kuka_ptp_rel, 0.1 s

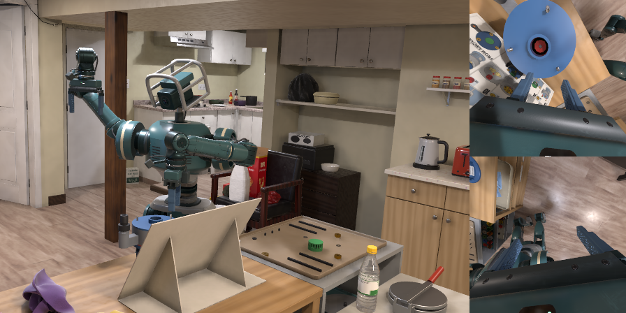R joints -1 135 41 96 -36 112 -145, 297 -292 467, 0 0 -100, 0 -100 0, 110. L joints 97 26 -83 67 -88 101 -44, 569 168 213, 1 0 -100, -100 -8 -1, 56. Torso joints 405. Base. Camera 1984 637 652, -97 -19 -18, -20 98 5

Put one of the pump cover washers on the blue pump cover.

L: PTP_REL {A1 -0.54, A2 4.26, A3 0.21, A4 4.52, A5 0.21, A6 -0.04, A7 1.22}
L: GRIP(28.4)
